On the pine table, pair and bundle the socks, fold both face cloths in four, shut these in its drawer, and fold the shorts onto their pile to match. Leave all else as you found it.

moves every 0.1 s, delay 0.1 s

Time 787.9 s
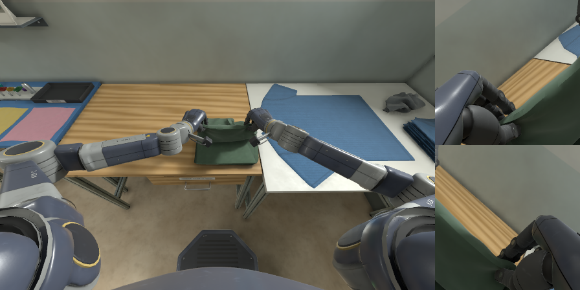C554 R532622364478588543469452582003t514533625i522551626m507552627r487548622l472549609e615586273 L485622363519588544474547416003t515468625i522449626m502450627r487452622l472451610e395579292 E500554

R500509488502500501500 L500510489501500499500e499511493
R500507491 L500507491501500499500
R500505494 L500504493
L499502496501500500500
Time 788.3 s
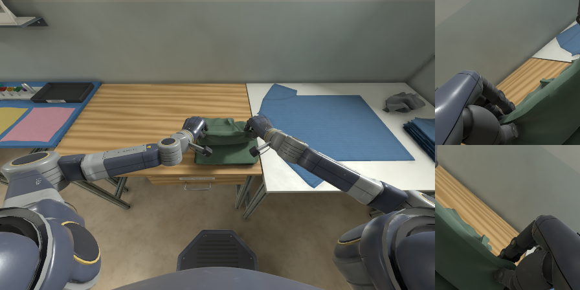C554 R532626359477587545469450581003t514533625i522551626m507552627r487548622l472549609e614593267 L485626358520587546475549417003t515468625i522449626m502450627r487452622l472451610e394584288 E500554

R500500498
hold
hold
hold
R500500497 L500501498
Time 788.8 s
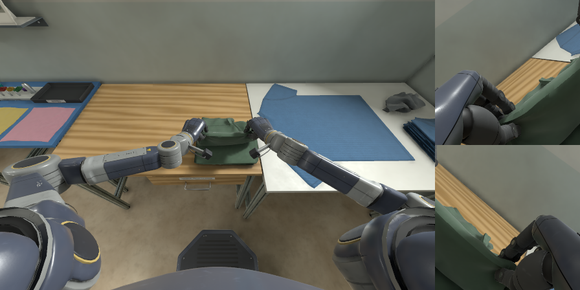C554 R532627359477587545469450581003t514533625i522551626m507552627r487548622l472549609e614594266 L485627358520586546475550417003t515468625i522449626m502450627r487452622l472451610e394586287 E500554

R500502495501500500500 L500502495
R500505492 L499504492501500500500
R500506490501499501500 L500506490
R501507489502500501500 L500507489501500499500
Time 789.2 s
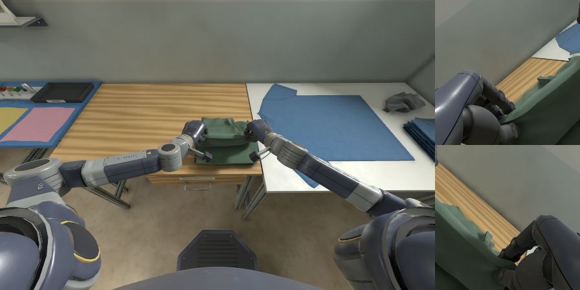C554 R532629356477586545469449581003t514533625i522551626m507552627r487548622l472549609e614596263 L485629356520586547475551418003t515468625i522449626m502450627r487452622l472451610e394587285 E500554

R501507489 L500508489502500499500
R500507489501500500500 L500508489
R500508489501499500500 L500508489501500500500e500508492
R500508489502499501500 L500508489502500500500i496521490e500507492
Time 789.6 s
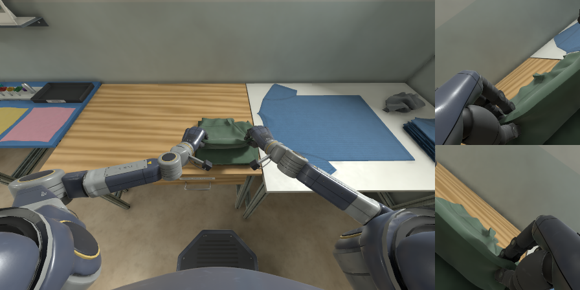C554 R532633352476585547469447579003t514533625i522551626m507552627r487548622l472549609e612602254 L486633351520585549475553419003t515468625i522449626m502450627r487452622l472451610e394594280 E500554

R500508489 L500508489
R500508488501500501500 L500508488501500499500
R500508488502500501500 L500507488502500499500
R500508489 L500508489502500499500
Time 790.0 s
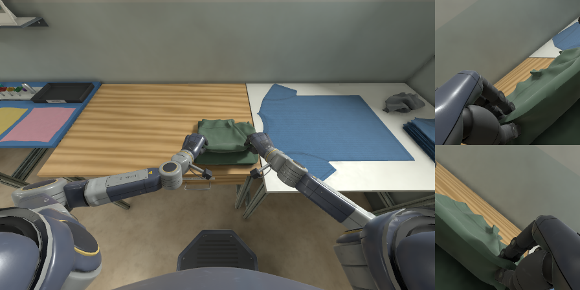C554 R532636348475583549470445578003t514533625i522551626m507552627r487548622l472549609e609605248 L486636347521584551476555420003t515467625i522448626m502450627r487452622l472451610e394597276 E500554

R500508489502500500500 L500508489502500499500
R501508489502500501500 L500508489502500500500
R500507490502500501500 L500507490502500500500
R500505492 L500505493
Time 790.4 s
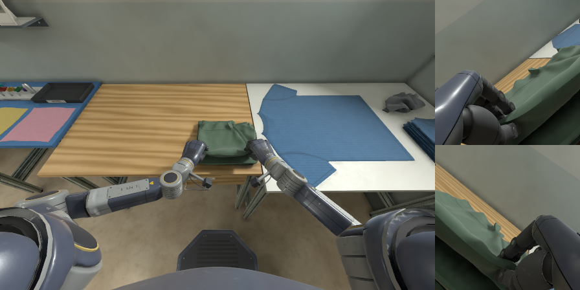C554 R533640343474581553471442576003t514533625i522551626m507552627r487548622l472549609e604611236 L486640342521581554476558422003t515467625i522448626m502450627r487452622l472451610e394602270 E500554

R500503495 L500504495501500499500
R500501497500499500500 L500502497
R500500498 L500500498
hold
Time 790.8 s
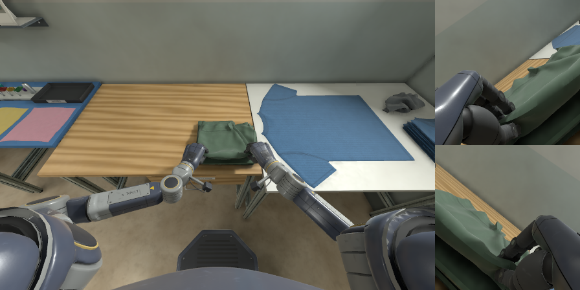C554 R533641342474581553471442576003t514533625i522551626m507552627r487548622l472549609e603611235 L486641341522581555477559423003t515467625i522448626m502450627r487452622l472451610e394603268 E500554

hold
R500502498501500501500 L500502498501500500500
R500505497502500501500 L500505497502500500500
R500504497
L500501498
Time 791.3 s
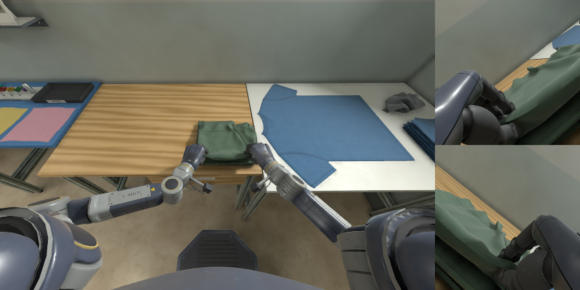C554 R533643341474580554471440575003t514533625i522551626m507552627r487548622l472549609e601613232 L486643340522580556477560424003t515467625i522448626m502450627r487452622l472451610e395604267 E500554

hold
hold
Rt505538483r500500499
Rt503527490i498488495m498493495r500506500l499506501 Lt503471488i498512495m503505496r500495500l499495500
Rt501505497i499508500m498510499r500515501l498515501 Lt500493497i499492501m502490499r500487501l498485501
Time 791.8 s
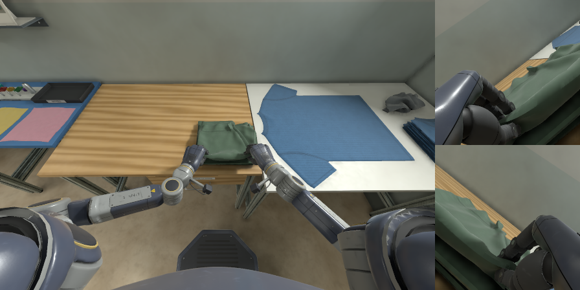C554 R533643341474580554471440575003t514533625i522551626m507552627r487548622l472549609e601613232 L486643340522580556477560424003t515467625i522448626m502450627r487452622l472451610e395604267 E500554

Rt501489500i499518500m498520500r499521500l499521500 Lt500509499i500482500m501478500r499478500l499477500
Rt501485500i499519499m499514499r501516499l501520499 Lt499514500i499482500m501484499r500485500l500483500
R500499499t501484500i499517498m499513498r501508499l503508499 Lt499516500i498483498m501486499r501492499l501491499
Rt500494500i500507499m500505498r501506500l501506499 Lt499507500i499493499m501495499r501494499l502495499
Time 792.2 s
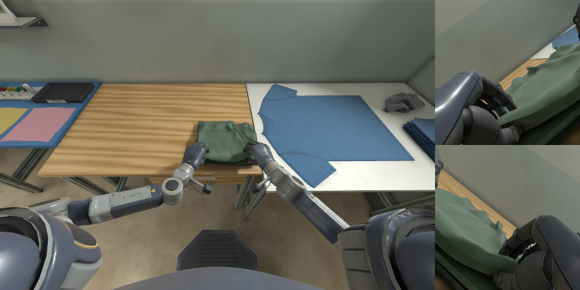C554 R533643341473580554471440575031t515524624i521570626m504569627r487569622l472572610e601613232 L486643340522580556477560424030t515476624i522431626m504431626r487432622l471429610e395604267 E500554

Rt500499500i500501500m500503499r500504500 Lt500501500i499499499
Rt500502500l500503500 Li500502500
Ri500498500m500499500 Ll500499500
Ri500499500
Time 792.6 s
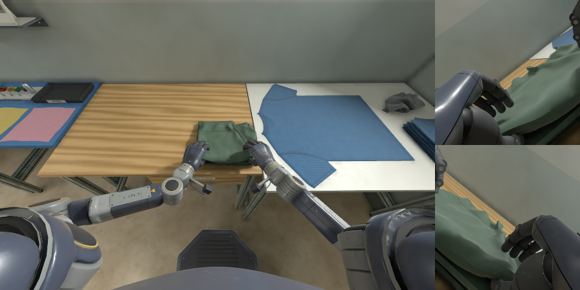C554 R533643341473580554471440575036t515521624i521572625m504572625r488573622l473575609e601613232 L486643340522580556477560424037t515479624i521428625m504427625r487427621l473425609e394604267 E500554

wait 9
R500499497 L500499497
R500499494 L499499494
R501499490 L499499491
R502499488 L499498488
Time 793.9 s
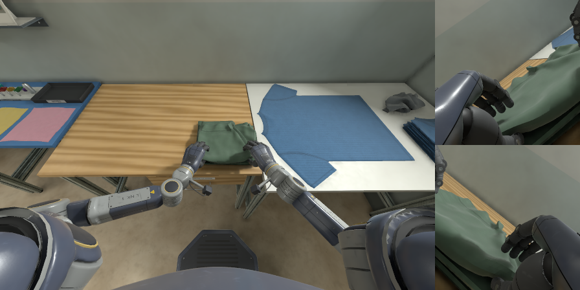C554 R533643340473580554471440575036t515521624i521572625m504572625r488573622l473575609e601612231 L486643339522580556477560424037t515479624i521428625m504427625r487427621l473425609e394604266 E500554

R502498487e503495490 L499498486
R502498486e508492493 L498498487
R503498487e511488495 L498497488
R503496488e513486499 L498496487
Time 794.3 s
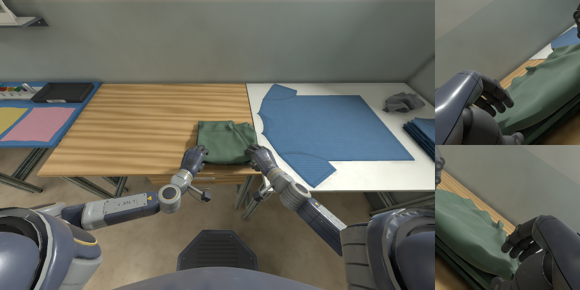C554 R534642334474580554471440575036t515521624i521572625m504572625r488573622l473575609e604608226 L485642333522580556477560424037t515479624i521428625m504427625r487427621l473425609e392603264 E500554

R503494488499499500500e518481504 L497494487499501500500
R503490488498498499500e523476509 L497491487497502500500
R504485488497498498500e526471513 L495485488496503501500
R505480489496497499500e527466516 L494480490496503502500
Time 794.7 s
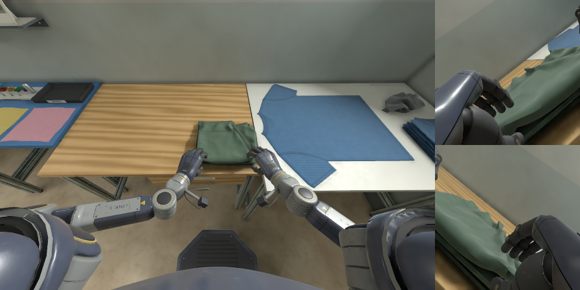C554 R535639329473581552469442575036t515521624i521572625m504572625r488573622l473575609e610602227 L484639328523581553475558422037t515479624i521428625m504427625r487427621l473425609e390601263 E500554

R507478494496497498500e528461521 L493478494496503502500
R509477498495497498500 L491478497495503502500
R513477502494497497500 L487477501494503502500
R516477505494497497500 L483476504494504502500e484453509
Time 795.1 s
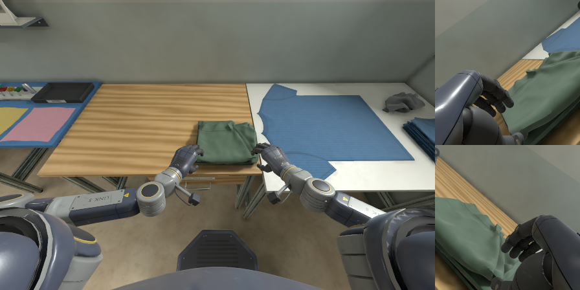C554 R540628327474587543463450578036t515521624i521572625m504572625r488573622l473575609e625577240 L479628326523586545469550419037t515479624i521428625m504427625r487427621l473425609e382586266 E500554

R519476508495497497500 L480476507494504503500e484444508
R520476510495497497500 L480477508494503503500e488442505
R516481509496498498500 L484481507496502501500e493451501
R511487507497499499500 L489487505497501500500e497467499
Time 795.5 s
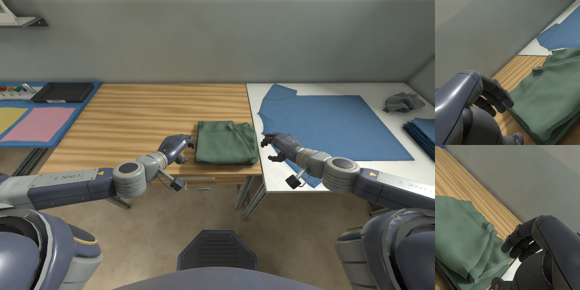C554 R548619331476590535458458580036t515521624i521572625m504572625r488573622l473575609e628556246 L472619329522590537464542417037t515479624i521428625m504427625r487427621l473425609e377567268 E500554

R506493503 L494494503
hold
hold
L500499499
